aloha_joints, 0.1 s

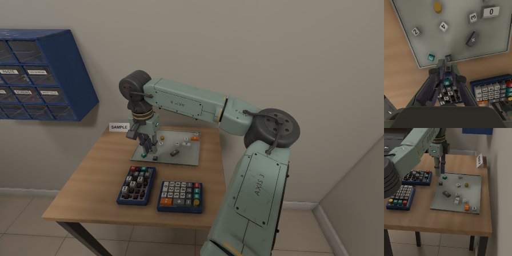R joints 42 101 -78 108 -77 98 -90, 682 101 75, 1 -1 -100, -39 -92 0, 15. Torso joints 569. Base. Camera 241 -8 510, 78 -7 -62, -10 -100 0
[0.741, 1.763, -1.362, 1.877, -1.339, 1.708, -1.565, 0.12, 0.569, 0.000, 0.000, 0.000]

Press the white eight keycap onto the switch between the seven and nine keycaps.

[0.723, 1.761, -1.325, 2.037, -1.296, 1.701, -1.539, 0.10, 0.569, 0.000, 0.000, 0.000]
